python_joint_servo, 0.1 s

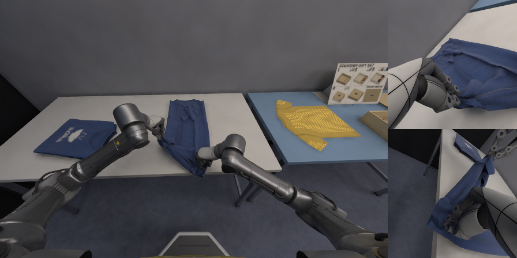R joints 22 32 -46 127 42 -74 -1, 466 -46 26, 0 0 -100, 36 93 0, 0, tips 18 48 134, 26 53 135, 7 45 132, -11 51 132. L joints 30 40 -36 132 31 -93 44, 561 164 151, 0 0 -100, -95 31 0, 0, tips 17 -41 135, 26 -54 136, 8 -51 135, -11 -51 131. Torso joints 746. Base. Head 0 46. Camera 136 1 645, 69 0 -72, 0 -100 0
right.servo_j([0.383, 0.563, -0.807, 2.212, 0.734, -1.295, -0.018])
right.gripper.move(0.000)
right.move_thumb(0.018, 0.048, 0.134)
right.move_index(0.026, 0.053, 0.135)
right.move_middle(0.007, 0.045, 0.132)
right.move_ring(-0.011, 0.051, 0.132)
left.servo_j([0.526, 0.699, -0.623, 2.303, 0.536, -1.616, 0.775])
left.gripper.move(0.000)
left.move_thumb(0.017, -0.041, 0.135)
left.move_index(0.026, -0.054, 0.136)
left.move_middle(0.008, -0.051, 0.135)
left.move_ring(-0.011, -0.051, 0.131)
torso.move(0.746)
base.move(0.000, 0.000, 0.000)
head.move(0.002, 0.804)

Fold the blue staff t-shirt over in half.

right.servo_j([0.393, 0.565, -0.796, 2.226, 0.735, -1.315, 0.008])
right.move_thumb(0.023, 0.083, 0.113)
right.move_index(0.018, 0.030, 0.124)
right.move_middle(0.005, 0.041, 0.129)
left.move_thumb(0.023, -0.083, 0.113)
left.move_index(0.019, -0.030, 0.123)
left.move_middle(0.006, -0.040, 0.128)
left.move_ring(-0.011, -0.052, 0.131)
head.move(0.003, 0.804)
